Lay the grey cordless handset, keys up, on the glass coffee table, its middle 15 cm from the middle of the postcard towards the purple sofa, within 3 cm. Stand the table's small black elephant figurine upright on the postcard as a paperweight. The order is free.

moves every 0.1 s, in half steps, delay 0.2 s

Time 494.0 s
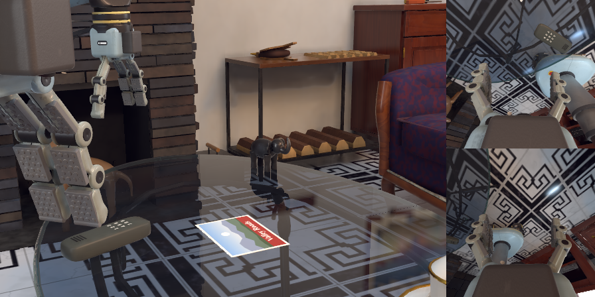C515 R470536317499600500466499406104e398495344 L454548494500600500466500406104e394494545

hold
L499506494500494498500
L500516484500484498500
L500526475499474496500
L499534469499466494500
L498538467499462494500
L499540463501460494500
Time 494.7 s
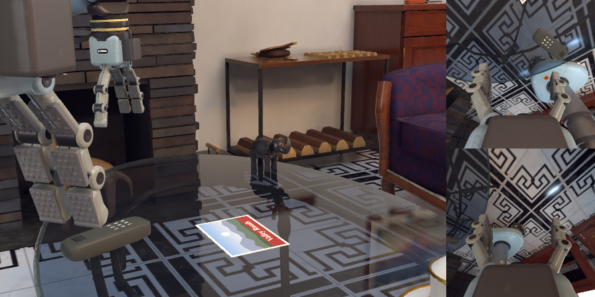C515 R471536317499600500466499406104e398495344 L454552490502600500479501402104e391501540

L499540463501460494500
L499538463499462494500
L499538463501462494500
L499540463501462494500
L497540460502460492500
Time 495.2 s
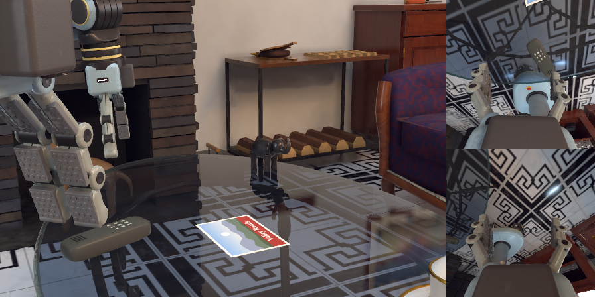C515 R471536317499600500466499406104e398495345 L454563481506600502514501401104e383516520

L499540463502460492500
L499538463501460494500
L499538463501462494500
L497538462501464494500
L496536464501464494500
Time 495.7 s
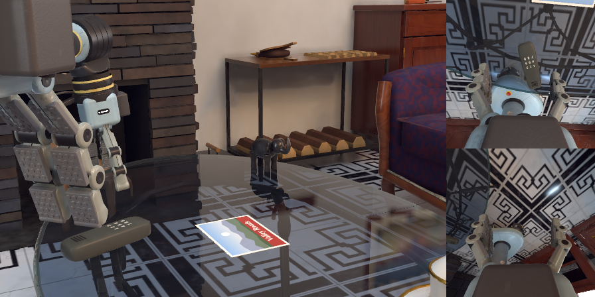C515 R471536317499600500466499406104e398495345 L454573471510599507548501412104e376524499

L497532468501468494500
L500526475503474495500
L500516484503482497500
L500506492500492498500
hold
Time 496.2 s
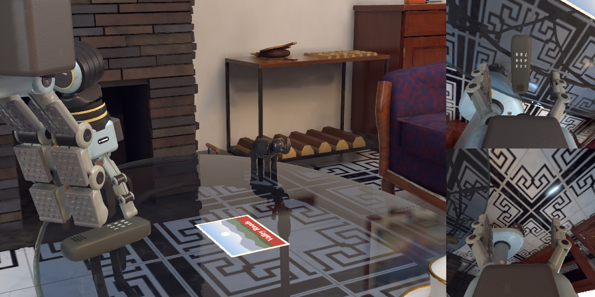C515 R471536317499600500466499406104e398495345 L453582463512599512570500429104e372526483

hold
hold
hold
L498518500500502500474
L496538499
L496544499500502500500
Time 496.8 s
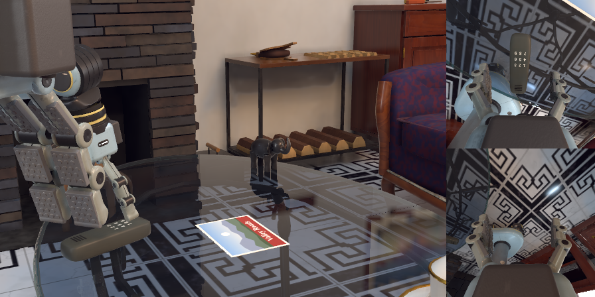C515 R471536317499600500466499406104e398495344 L453583462512598512572500430104e371526482

L498538500
L498530500
L498522500
L500512500
hold
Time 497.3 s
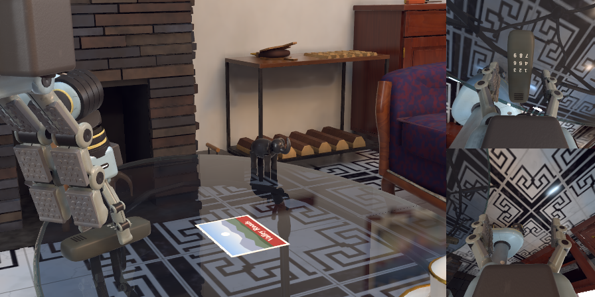C515 R471536317499600500466499406104e398495344 L453592462512598512571500429078e371526481

hold
L498498500500500500460
L498498500500500500460
L500500500500500500460
L500500500500500500460
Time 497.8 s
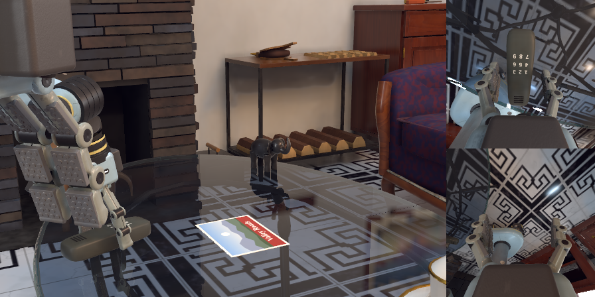C515 R471536317499600500466499406104e398495344 L452594462512598512571500429073e371526481

L500500500500500500460
L500498500500500500490
L500498500500500500490
L500498500500500500490
L500496500
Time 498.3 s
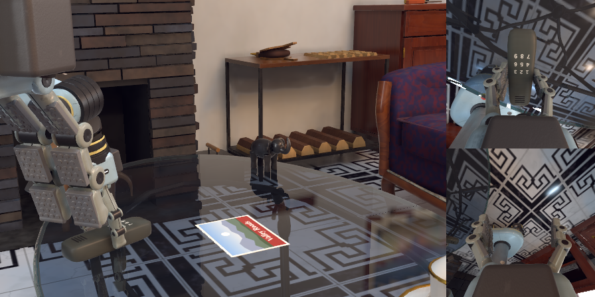C515 R471536317499600500466499406104e398495344 L453594462512598512571500429045e372526481

L500486500
L500474502
L498462501
L498458500
L500472500
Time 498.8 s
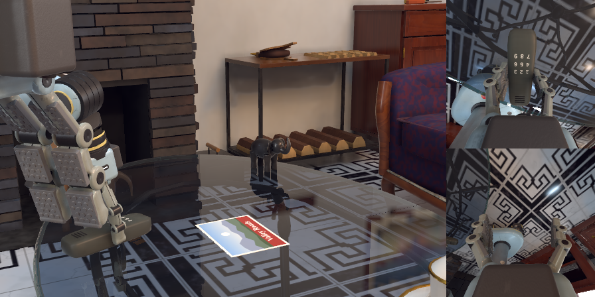C515 R471536317499600500466499406104e398495344 L453591462512598512571500429045e371526481

L500488500
hold
hold
hold
R498502500 L500498500
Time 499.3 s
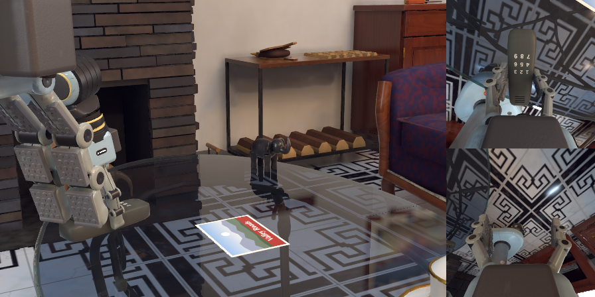C515 R471536317499600500466499406104e398495344 L452586462512598512571500429045e371526482

R498508500e500512500 Le500510500
R498516500e500522500 Le500518500
R500524502e502530500 L500498500e500524500
R500528500e502532500 Le502528500
R500532500e502540499 Le502534500
R500536500e502546499 Le502538499
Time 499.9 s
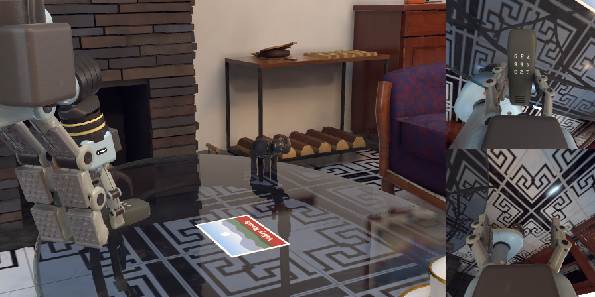C515 R470540317499600500466499406104e398499344 L453586462512598512571500429045e371529482

R500540502e502550499 Le502542499
R498542501e502552499 L500496502e504542499
R498542500e502552499 Le506542499
R500542500e504550499 L500498502e507542498
R500542500e504550499 Le507542498
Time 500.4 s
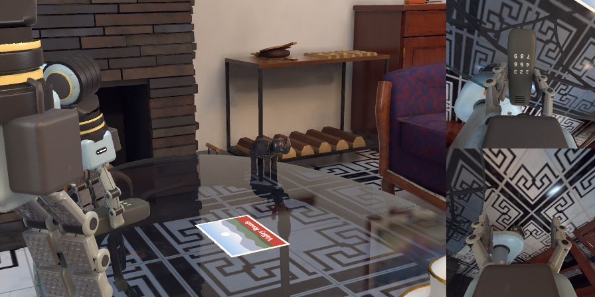C515 R470552317499600500466499406104e399514344 L453585462512598512571500429045e371540481

R500540500e504550499 L500500500e509542496
R500536500e505550497 Le509542496
R500532500e505546497 Le509540496
R500528500e504540499 L500500500e509534496
R500522500e504530499 Le509528496
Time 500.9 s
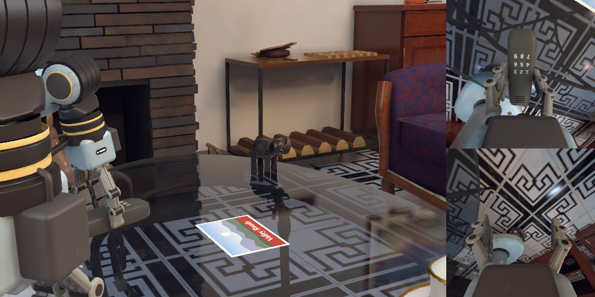C515 R470562317499600500466499406104e399527344 L453585462512598512571500429045e374551480

R500516500e502522499 L498502500e506520499
R500508500e502514499 Le502512500
hold
hold
hold
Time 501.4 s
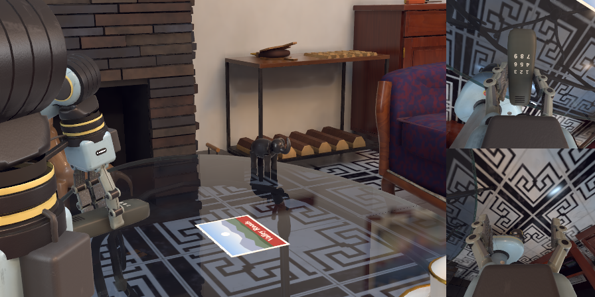C515 R471566317499600500466499406104e400532344 L453586462512598512571500429045e375556480

hold
L529498509500508500500
L561498519502518499500
L588496528502524499500
L596494530502526499500
L601494531502528500500
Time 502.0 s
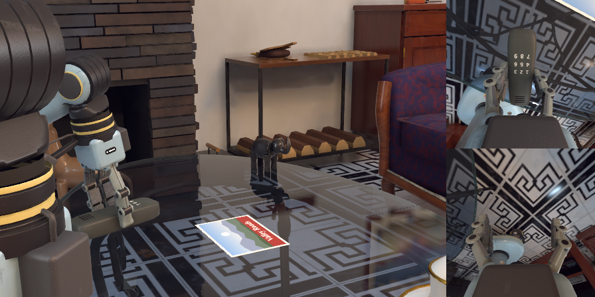C515 R470566317499600500466499406104e400532344 L459586464513598512566500425045e382556484

L603494532502528500500
L603492532500528498500
L603492534500528498500
L603494534500528498500
L605494534500528500500
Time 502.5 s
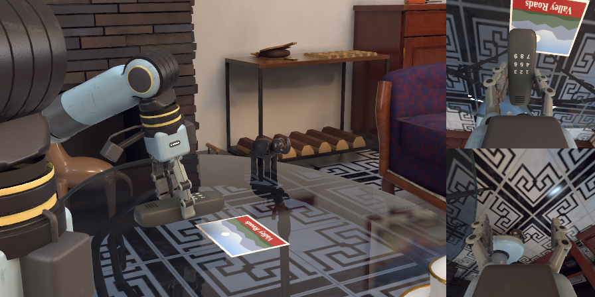C515 R471566317499600500466499406104e400532344 L485585472515598510547502412045e407551497

L605494534498528500500
L603496532499530498500
L601498531500530498500
L598502530500528498500
L589506530499526498500
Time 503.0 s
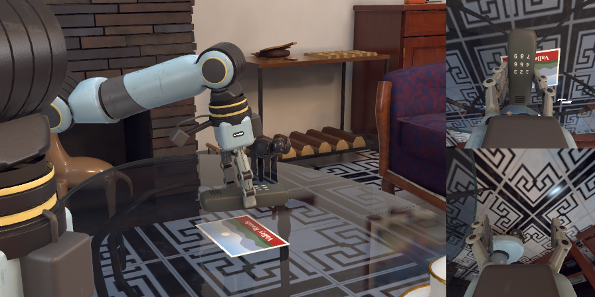C515 R471566317499600500466499406104e400532344 L514584482516599505521501402045e431540499

L580510526499526498500
L567516521500524498500
L554524515500522498500
L535530509501516496500
L519532505501510496500
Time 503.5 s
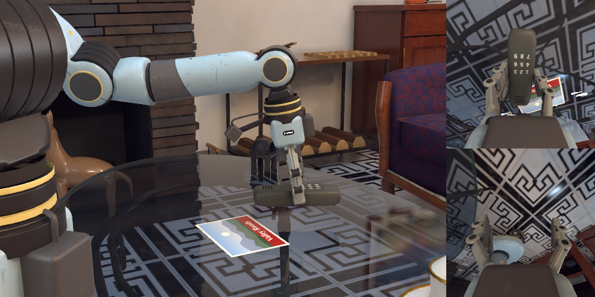C515 R471566317499600500466499406104e400532344 L535587489516599500499500400045e447527493

L506530499500504498500
L502522499
L500510498
hold
L498506500
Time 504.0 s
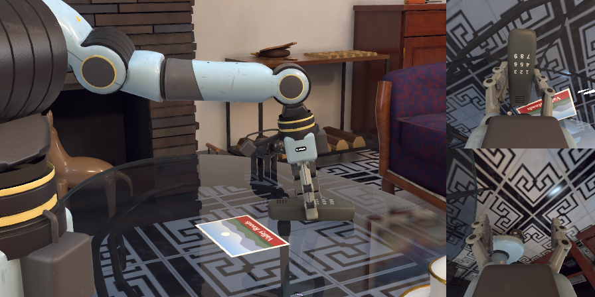C515 R470566317499600500466499406104e400532344 L539594491517599499493500400045e450524491

hold
L498506500500500500525
hold
hold
L500496498
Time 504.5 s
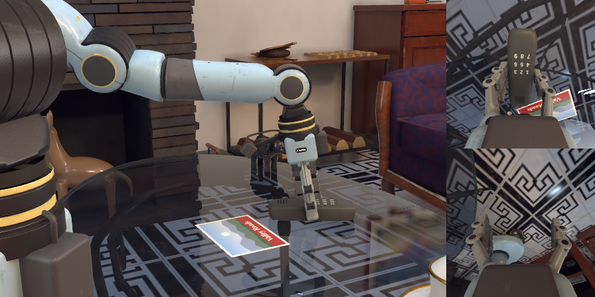C515 R471566317499600500466499406104e400532344 L539595491517599499493500400058e451524491

L498492500
L498476500
L498458501500502500534
L498444508502510499500
L493442521503518497500
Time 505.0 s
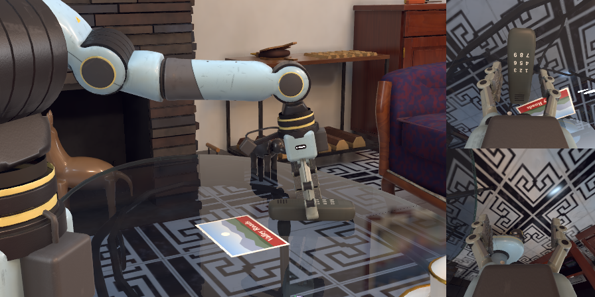C515 R471566317499600500466499406104e400532344 L539591490517598499493500400070e450525491

L488444542505526495500
L482448566508532494500
L479456583510534492500
L477462595512532493500
L476468599512532493500
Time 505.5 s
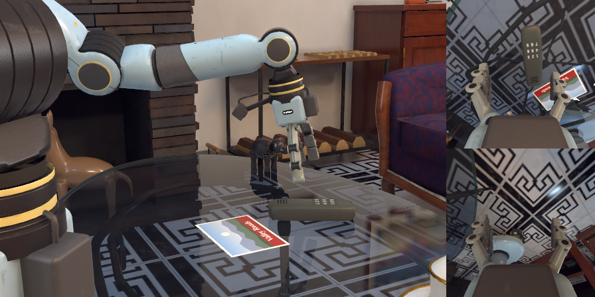C515 R471566317499600500466500406104e400532344 L536577500521598500473506404104e445527502

L475474601512532493500
L475478603512530493500
L475482603512528495500
L475486603512528495500
L472492604512528495500
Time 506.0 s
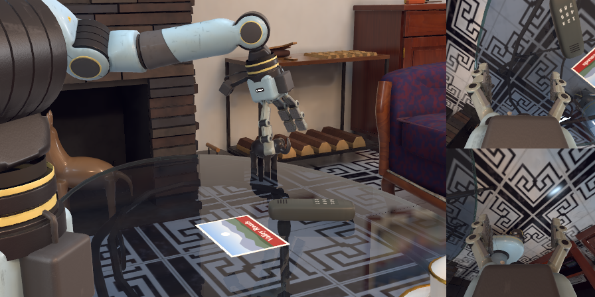C515 R471566317499600500466500406104e400532344 L530570526529596504448519417104e435522524

L470498604512528495500
L471504602510528494500
L472508596510526494500
L474508588507522496500
L476510574507518498500
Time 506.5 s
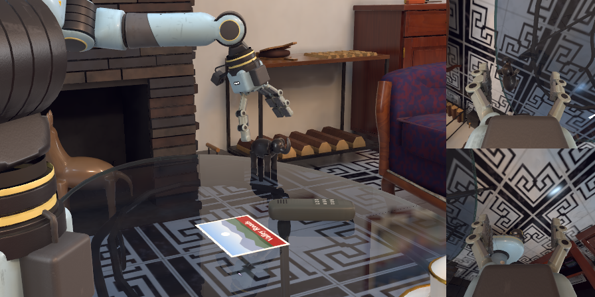C515 R471566317499600500466500406104e400532344 L522569556535593505428530437104e423508545

L481510559505514497500
L487506534505508497500
L495500513502504499500
hold
hold
